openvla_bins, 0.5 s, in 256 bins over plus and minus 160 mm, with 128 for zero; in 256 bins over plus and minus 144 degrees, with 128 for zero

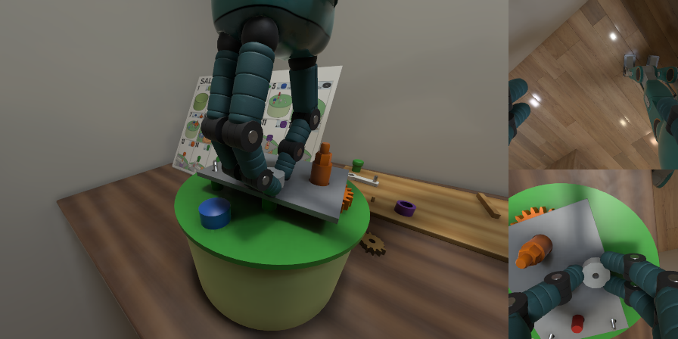R 16 0 150, 0 92 40, -72 27 -64, 14, tips 0 -16 145, 12 14 146, -12 16 146. L -437 -49 -101, -1 91 42, 97 -9 22, 112, tips 0 65 146, 12 -64 147, -12 -64 147. Base. Head -14 24. Camera 216, 0 -91 -41

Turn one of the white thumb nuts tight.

128 129 127 128 180 151 1 128 128 128 128 128 128 128 128 128 128 128 128 128 128 128 227 128 128 128 128 128 128 128 128 128 128 128 128 128 128
